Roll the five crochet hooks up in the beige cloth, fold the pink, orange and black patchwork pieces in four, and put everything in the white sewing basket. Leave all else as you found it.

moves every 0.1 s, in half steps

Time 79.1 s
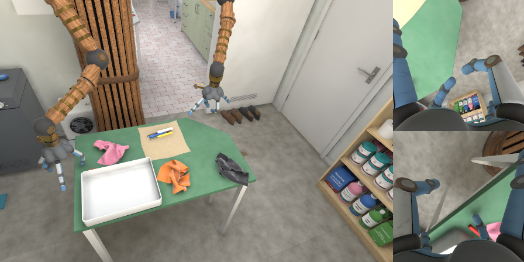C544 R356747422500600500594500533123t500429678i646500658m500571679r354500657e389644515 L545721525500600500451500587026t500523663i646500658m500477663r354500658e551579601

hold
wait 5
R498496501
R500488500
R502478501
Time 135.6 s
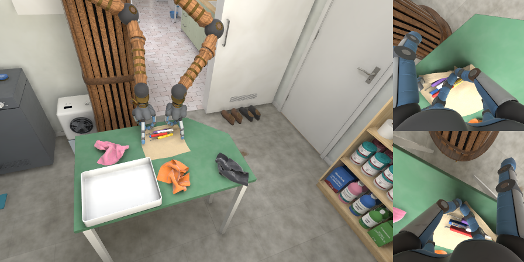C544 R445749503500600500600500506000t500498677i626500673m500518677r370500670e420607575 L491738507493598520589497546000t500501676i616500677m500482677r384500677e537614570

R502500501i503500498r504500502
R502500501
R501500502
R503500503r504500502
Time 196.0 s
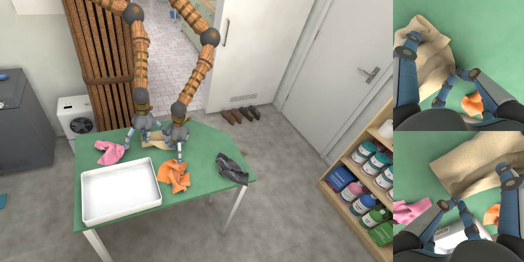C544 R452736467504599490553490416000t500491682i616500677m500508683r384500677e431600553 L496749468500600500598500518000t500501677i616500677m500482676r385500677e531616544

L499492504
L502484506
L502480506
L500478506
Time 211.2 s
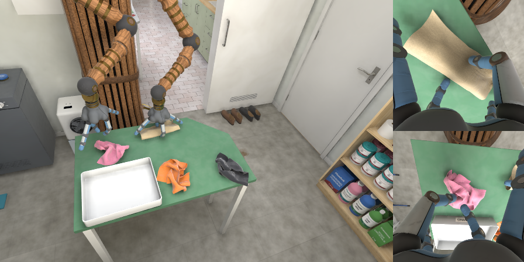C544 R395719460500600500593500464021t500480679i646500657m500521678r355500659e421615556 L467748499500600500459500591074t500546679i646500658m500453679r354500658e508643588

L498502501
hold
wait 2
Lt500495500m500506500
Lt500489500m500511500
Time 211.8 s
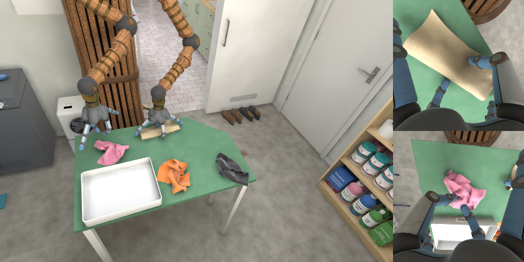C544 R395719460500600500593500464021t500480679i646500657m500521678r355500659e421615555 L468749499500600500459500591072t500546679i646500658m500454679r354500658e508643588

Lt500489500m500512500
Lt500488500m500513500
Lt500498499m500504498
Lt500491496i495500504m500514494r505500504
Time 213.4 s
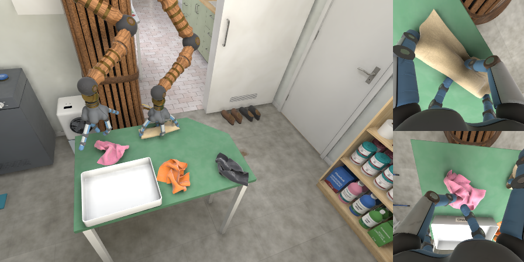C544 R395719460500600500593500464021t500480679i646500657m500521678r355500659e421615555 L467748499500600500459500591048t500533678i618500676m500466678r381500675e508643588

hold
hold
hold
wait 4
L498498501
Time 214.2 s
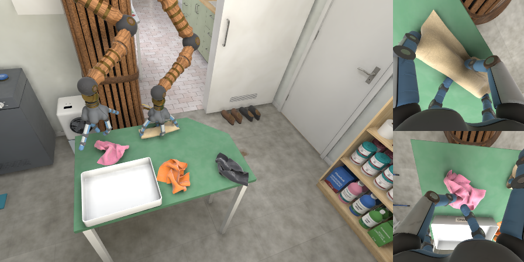C544 R395719460500600500593500464021t500480679i646500657m500521678r355500659e421615555 L467748499500600500459500591048t500533678i616500677m500466678r384500677e508643588

L498494501
L500490500m500523490
L499484498
L499480498
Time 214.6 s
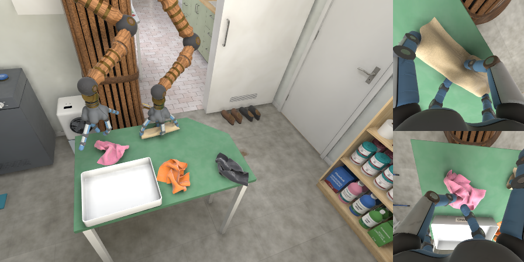C544 R395719460500600500593500464021t500480679i646500657m500521678r355500659e421615555 L468746498500600500459500591037t500529677i616500677m500472676r384500677e508642588

L500480500498500499500t500490495m500515493
L499482498493500496500t500493497i501500500m500507498r499500500
L501484496486500493500t500497499i503500499m500504499r498500499
L500484494479500491500t500498500m500502500r497500499e521482517
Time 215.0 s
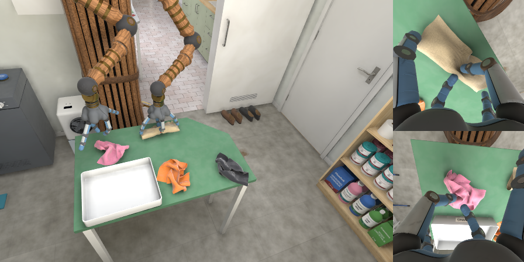C544 R395719460500600500593500464021t500480679i646500657m500521678r355500659e421615555 L468742497503600495459506591015t500520673i617500676m500485671r383500677e510641590

L500486494474500488500t500497500m500504499r498500499e530474513
L499490496481500491500t500509506i528500481m500487508r472500481e521482507
Li519500488r480500488
Li516500489r484500489
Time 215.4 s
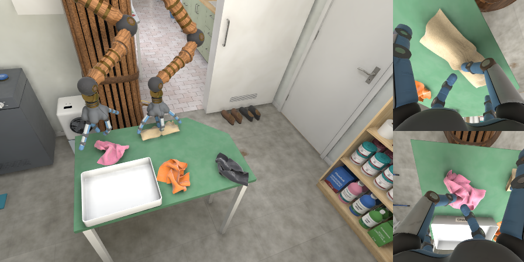C544 R395719460500600500593500464021t500480679i646500657m500521678r355500659e421615555 L469740496509598482459520589028t500525678i636500665m500478677r363500665e514637592

Li509500493r491500492
Li506500496
Rt500498500m500502500 Li505500497m500498500
R498500499500496500500t500493500m500507500 L496496501500502500500t500502500i503500498m500497500
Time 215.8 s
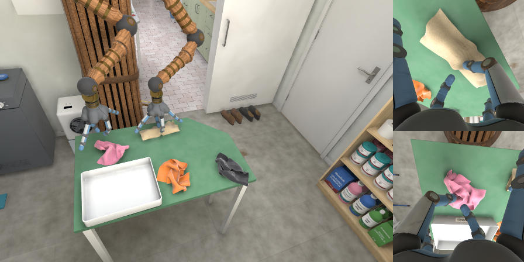C544 R395719460500600500593500464022t500479679i646500657m500521678r355500659e421615555 L469740496509598482459520589036t500528679i644500659m500473679r360500663e514637592

R497502495500492500500t500491500m500509500 L496492501502506499500
R494504487500484500500 L498488499504512499500
R494506479499476498500 L497484497506516500500
R495508472499470498500 L497480495507520502500
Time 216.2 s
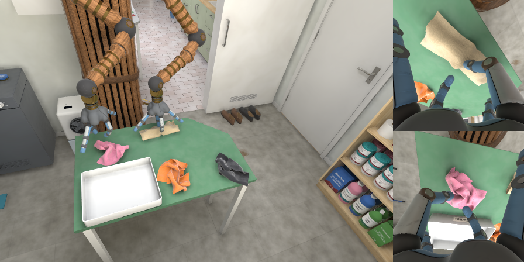C544 R395719458500600500596500473038t500471679i646500657m500529678r355500659e418619554 L469739495508598483465518592040t500530679i646500658m500470679r360500663e517636589

R492508469500468500500 L497476495507522502500
R492508469500468500500 L497476497508524500500
R492510469499468498500 L497476497508524500500
R494510471499468498500e477528477 L497476495509522502500
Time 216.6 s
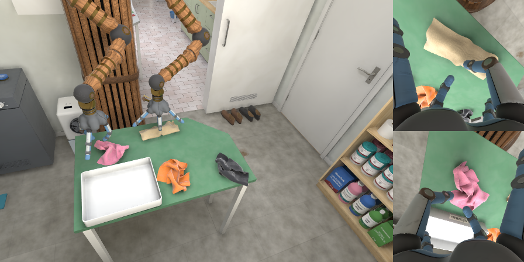C544 R394721451500600501600500497039t500470679i646500657m500530678r355500659e412627549 L468734494504599488481513597040t500530679i646500658m500470679r360500663e522632583

R492508469498468499500e477526477 L497476495507522502500
R492508469498468499500e475528476 L497476497506524500500
R492508471500468500500e472528474 L497478497508524500500
R492510471500466500500e472528474 L497478495509522502500
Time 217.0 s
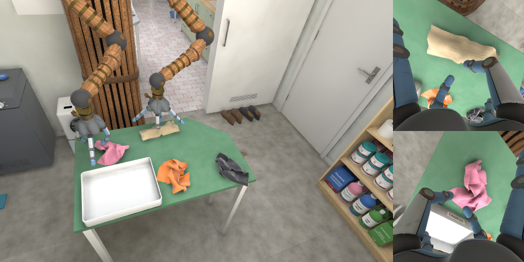C544 R393724443500600501597500525039t500470679i646500657m500530678r355500659e407633544 L468728493502600494501506600040t500530679i646500658m500470679r360500663e527627576

R492510469498468499500 L497476495509522502500
R495510472499472498500 L497476495506524500500
R494512479499476498500 L497478495506526500500
R494516487498484499500 L495480495504528501500
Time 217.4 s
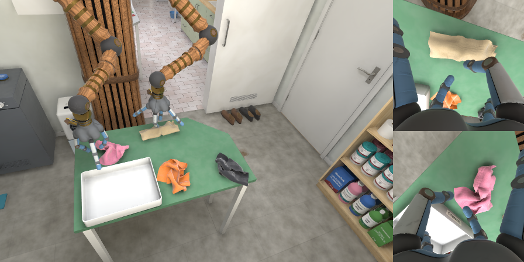C544 R392727437500600501589500546039t500470679i646500657m500530678r355500659e401638539 L468724492500600499520501598040t500530679i646500658m500470679r360500663e531622569

R497518495 L495482495502530499500
R498520501 L492482494500532500500
R498522501500500500500 L494482493500532500500
R498522501 L494482493500532500500
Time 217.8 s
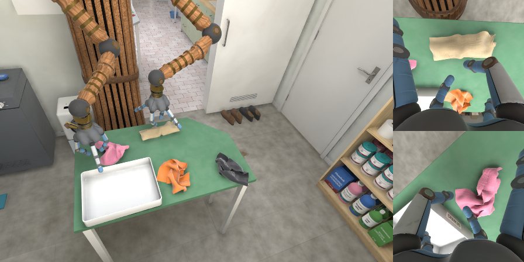C544 R392731436500600500587500548039t500470679i646500657m500530678r355500659e399640538 L467720491500600500540500592040t500530679i646500658m500470679r360500663e535617562

R498522501 L494482493500534500500
R497522503e498500494 L494482493500534500500
R497522503 L494482493500532500500
R498520501 L492482494500530500500
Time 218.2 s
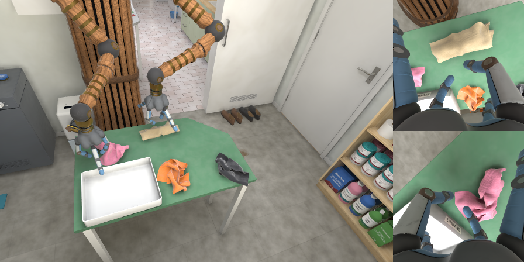C544 R392736436500600500587500549039t500470679i646500657m500530678r355500659e398641537 L466716489500600500564500577040t500530679i646500658m500470679r360500663e538610555

R496520501 L495484495500530500500
R497516503 L495488495500524500500
R499510502 L495490497500514500500
R498504501 L496494499500508500500
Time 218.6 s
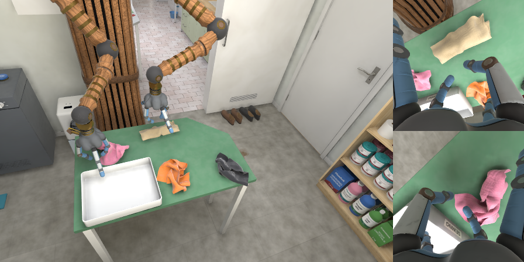C544 R392740436500600500587500549039t500470679i646500657m500530678r355500659e396642537 L465714487500600500576500564040t500530679i646500658m500470679r360500663e539606550

hold
L499498502
hold
hold
R499502502
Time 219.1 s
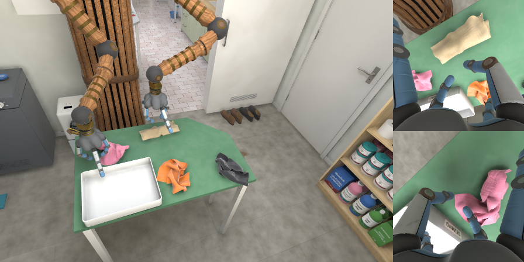C544 R392740436500600500587500549039t500470679i646500657m500530678r355500659e396642536 L465713487500600500577500563040t500530679i646500658m500470679r360500663e539605549

R501506502
R500512500
R499516498
R500520500
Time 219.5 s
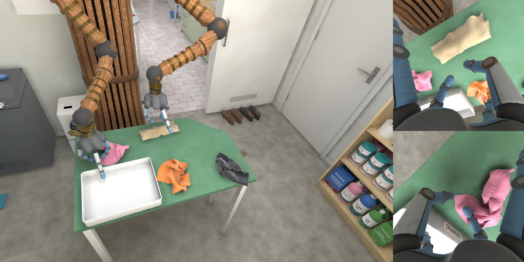C544 R392744436500600500587500549039t500470679i646500657m500530678r355500659e396642536 L465713487500600500577500563040t500530679i646500658m500470679r360500663e539605549

R500522500
R500520500e499500490
R501516502e501500489
R499512502e500500492
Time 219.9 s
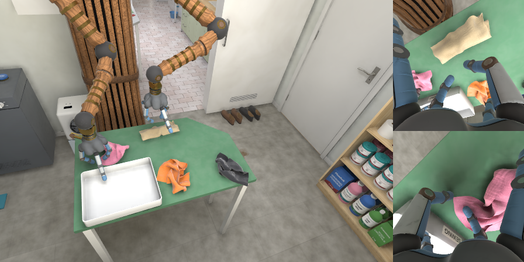C544 R393748436500600500587500549039t500470679i646500657m500530678r355500659e395643534 L465714487500600500577500563040t500530679i646500658m500470679r360500663e539605549

R496508501
R496504501
R498502501
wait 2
Rt500501500
Rt500504500m500496500
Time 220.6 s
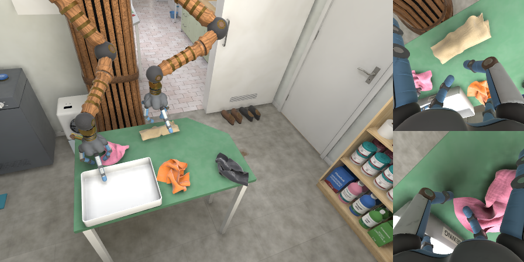C544 R393749436500600500587500549039t500471679i646500657m500530678r355500659e395643534 L465713487500600500577500563040t500530679i646500658m500470679r360500663e539605549

R499502502
Rt500504500m500496500
Rt500504500m500496500
Rt500504500m500496500
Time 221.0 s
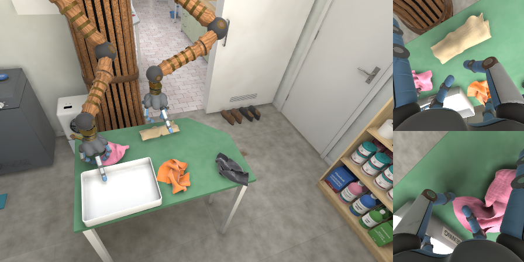C544 R393749436500600500587500549030t500476678i646500657m500525678r355500659e395643534 L465713487500600500577500563040t500530679i646500658m500470679r360500663e539605549

Rt500504500m500496500
Rt500504500m500496500
Rt500504500m500496500
Rt500504501m500496501
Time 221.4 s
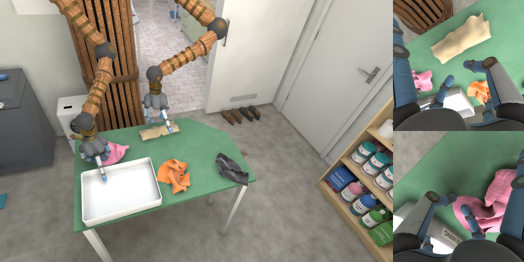C544 R393749436500600500587500549020t500481678i646500657m500521678r355500659e395643534 L465714487500600500577500563040t500530679i646500658m500470679r360500663e539605549

Rt500504501m500496501
Rt500504500m500496500
Rt500505500m500495500
Rt500505500m500495500
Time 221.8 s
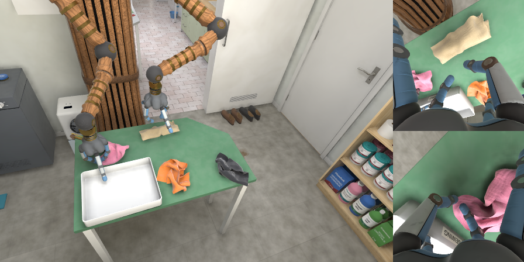C544 R393749436500600500587500549010t500486679i646500657m500516679r355500659e395643534 L465714488500600500577500563040t500530679i646500658m500470679r360500663e539605549

Rt500505500m500495500
Rt500505500m500495500
Rt500505500m500495500
Rt500505500m500495500
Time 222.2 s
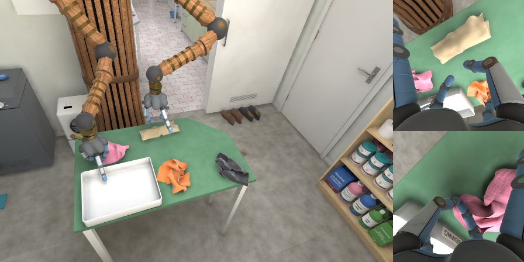C544 R393749436500600500587500549000t500492679i646500657m500511679r355500659e395643534 L465714487500600500577500563040t500530679i646500658m500470679r360500663e539605549

Rt500506501m500494502
Rm500493501
R496504501t500505499m500492499
Rt500512494i497500503m500487493r501500500
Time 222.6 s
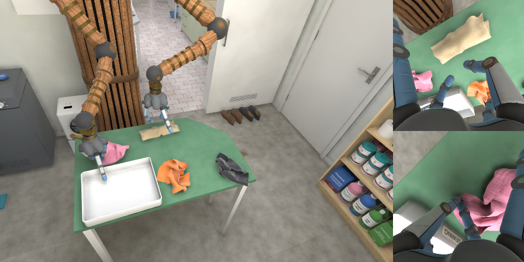C544 R393748436500600500587500549000t500492683i646500657m500507682r355500659e395643534 L465713488500600500577500563040t500530679i646500658m500470679r360500663e539605549

Rt500519490i493500506m500478487r504500504
Rt500523487m500472482r508500507
Ri492500506r508500506
R497508503i492500506r508500506
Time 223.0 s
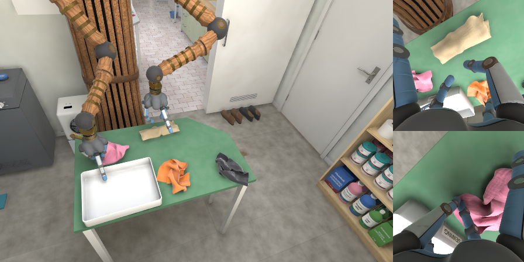C544 R393748436500600500587500549000t500493682i639500663m500506682r363500665e395643534 L465714487500600500577500563040t500530679i646500658m500470679r360500663e539605549

R499508502i492500506r507500505
R501508504i492500505r508500505
R502508506i492500505
R503506505i492500505m500473483r506500503
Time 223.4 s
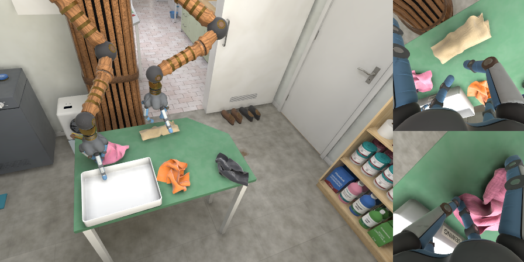C544 R393748436500600500587500549000t500493682i629500670m500506682r372500671e395643534 L465713487500600500577500563040t500530679i646500658m500470679r360500663e539605549

R504506507i492500505r506500503
R504508507i491500505r506500503
R503506505r507500503
R504506507r506500503
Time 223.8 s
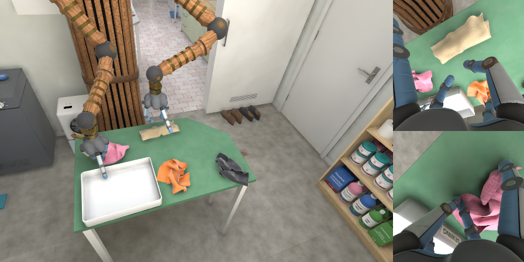C544 R394748436500600500587500549000t500493682i620500675m500506682r378500674e395643535 L465713487500600500577500563040t500530679i646500658m500470679r360500663e539605549

R504508507i497500501r506500503
R504506507i497500501
R506506507i497500501
hold
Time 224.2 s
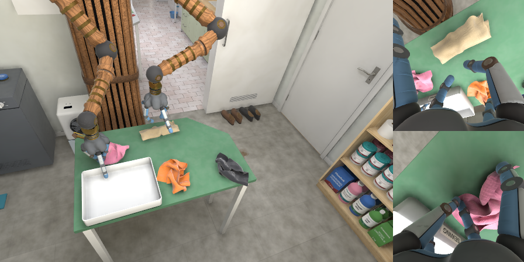C544 R395748437500600500587500548000t500493682i616500677m500506682r383500677e396642535 L465713487500600500577500563040t500530679i646500658m500470679r360500663e539605549

R503506505
R503506505
R503506505
hold
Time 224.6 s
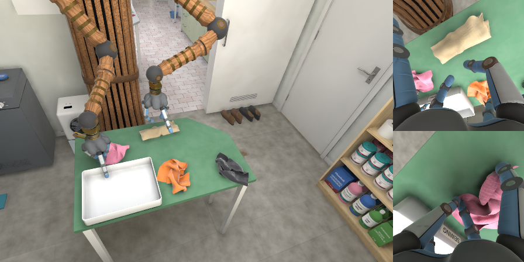C544 R396748437500600500587500548000t500493682i616500677m500506682r384500677e396642535 L465713487500600500577500563040t500530679i646500658m500470679r360500663e539605549

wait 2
R499504504
R499502504
R499494504
R499488504
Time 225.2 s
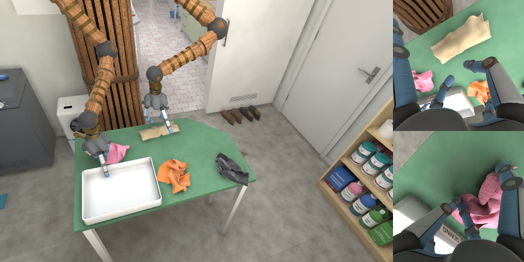C544 R396747438500600500587500549000t500494682i616500677m500507682r384500677e396642536 L465714487500600500577500563040t500530679i646500658m500470679r360500663e539605549

R497482503t500519489m500476485
R497480503
R497480503t500520489m500474484
R497478503t500522488m500472482e511492501
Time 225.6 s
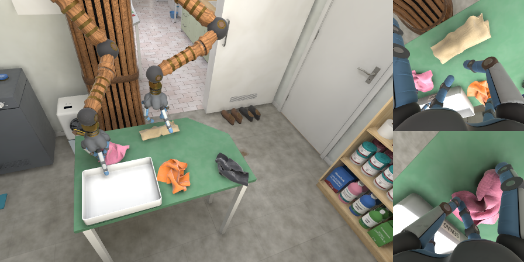C544 R396744438500600500587500549000t500494682i616500677m500507682r384500677e397642538 L465713488500600500577500563040t500530679i646500658m500470679r360500663e539605549

R497476503e513492501
R499474504e509494504
R497472505e507494504
R497470505e509494504
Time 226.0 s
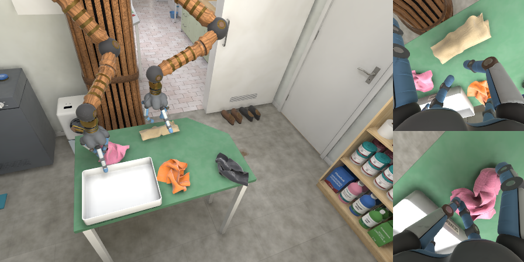C544 R396737439500600500587500549000t500494682i616500677m500507682r384500677e399640539 L465713487500600500577500563040t500530679i646500658m500470679r360500663e539605549

R497472505t500501498i508500496m500499497r492500496e509494502
R497476505t500499497i518500490m500500497r483500490
R497480503i522500487m500500497r478500487
R497488503t500499497i519500488r481500487
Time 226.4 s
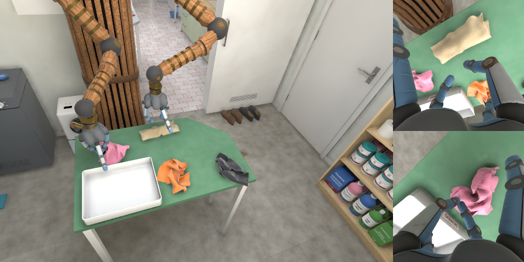C544 R396733439500600500587500549000t500492680i634500667m500509680r366500667e400639541 L465713487500600500577500563040t500530679i646500658m500470679r360500663e539605549

Rt500502498i512500491m500496498r487500491
R498498501t500504497i503500497m500494496r497500497
Rt500510495i499500500m500486492r503500502
Rt500504498i496500503m500494497r508500506
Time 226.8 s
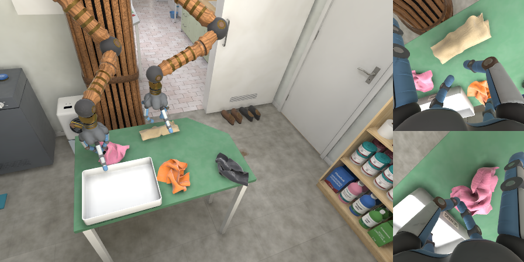C544 R396732439500600500587500549000t500492679i636500666m500507679r362500664e400639541 L465713487500600500577500563040t500530679i646500658m500470679r360500663e539605549

Rt500503498i502500499m500496497r500501500
R496498501500504500500t500492501i505500496m500506500r495500496
R496498501500510500500t500475501i505500496m500525501r487500490
R496498501499520498500t500466501i511500491m500538502r489500491
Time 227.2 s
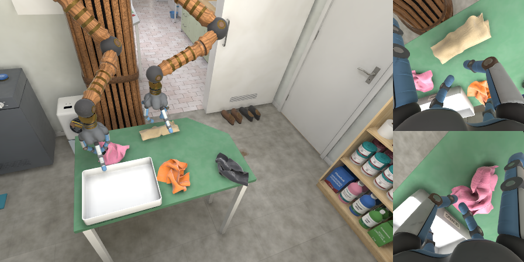C544 R396732439500600500589500545009t500484680i635500666m500513679r365500667e401639541 L465713487500600500577500563040t500530679i646500658m500470679r360500663e539605549

R496498501499526498500t500474499m500533500r492500494
R498498501500530500500t500483498r495500496
R498498501500534500500t500493499r495500496e527476486
R496498501500534500500i502500498
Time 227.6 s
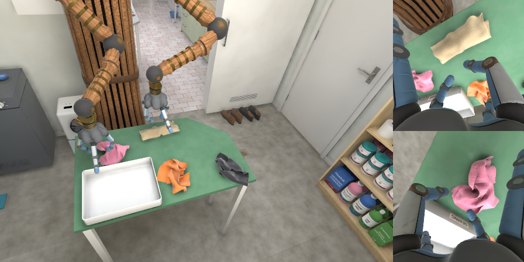C544 R396732439501600500597499524069t500456678i645500659m500545679r356500660e405635539 L465713487500600500577500563040t500530679i646500658m500470679r360500663e539605549

R496498501500534500500
R496498501500534500500
R498498499500534500500t500501500i502500498m500499500
R496498499501534502500
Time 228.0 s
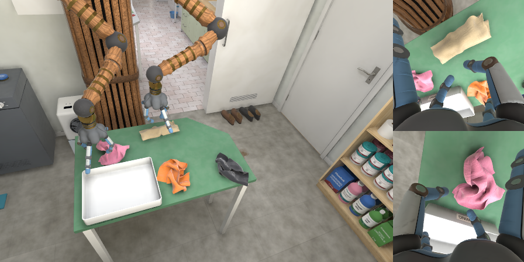C544 R396732439501600500600499495071t500455679i644500660m500546679r354500658e410631537 L465713487500600500577500563040t500530679i646500658m500470679r360500663e539605549

R498498501500532500500e524476483
R496498501500532500500
R498496501500534500500
R496498501500534500500
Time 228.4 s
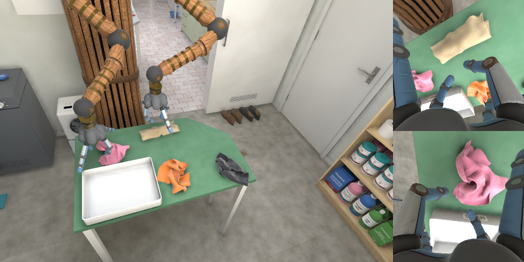C544 R395732439501600500595499469070t500456679i644500660m500545679r354500658e415626535 L465714487500600500577500563040t500530679i646500658m500470679r360500663e539605549

R496498501500534500500
R496498499500532500500
R498496501500532500500
R496498501500534500500e520476480
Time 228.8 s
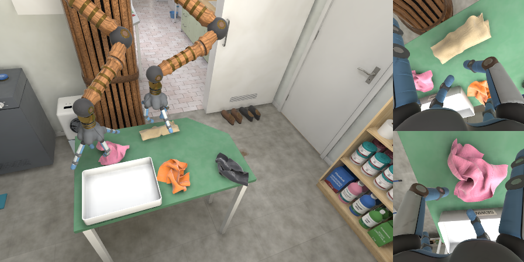C544 R395731438501600500584499446070t500456679i644500660m500545679r354500658e418622532 L465713487500600500577500563040t500530679i646500658m500470679r360500663e539605549

R496498499500534500500
R498498501500532500500
R496500501500532500500
R496504501500530500500
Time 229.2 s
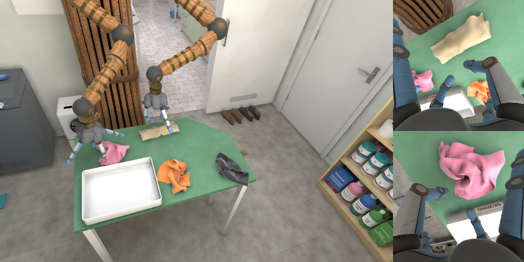C544 R395732438501600500568499427070t500456679i644500660m500545679r354500658e422617529 L465713487500600500577500563040t500530679i646500658m500470679r360500663e539605549

R496512499500524500500
R498520501500520500500
R498526501500516500500
R500526500500512500500
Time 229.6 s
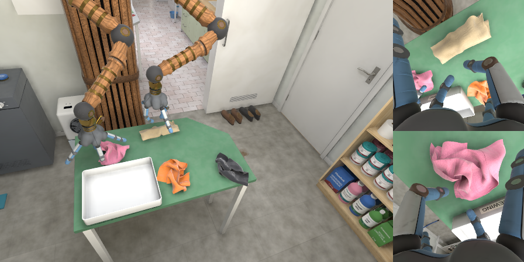C544 R395737438500600500557500418070t500456679i644500660m500545679r354500658e422617526 L465713487500600500577500563040t500530679i646500658m500470679r360500663e539605549

R498524501500512500500
R498518501500508500500
R496512501500504500500e498498486
R498506501
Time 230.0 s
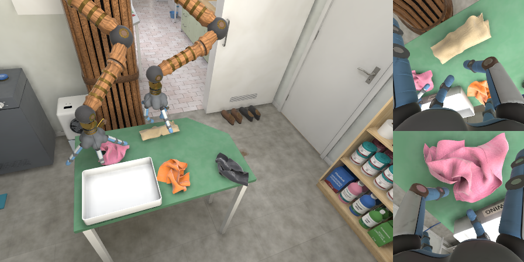C544 R395740438500600500552500415070t500456679i644500660m500545679r354500658e421617524 L465713487500600500577500563040t500530679i646500658m500470679r360500663e539605549

hold
hold
hold
R499502502
R499506502
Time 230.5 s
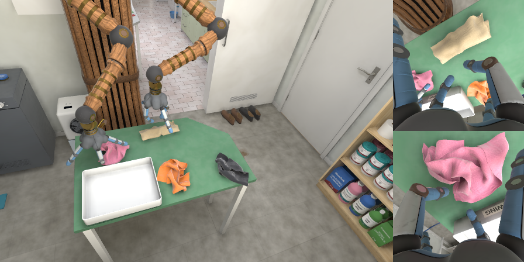C544 R395741438500600500552500415070t500456679i644500660m500545679r354500658e421617524 L465713487500600500577500563040t500530679i646500658m500470679r360500663e539605549

R501514502500502500500
R502520501
R505522503
R505520503
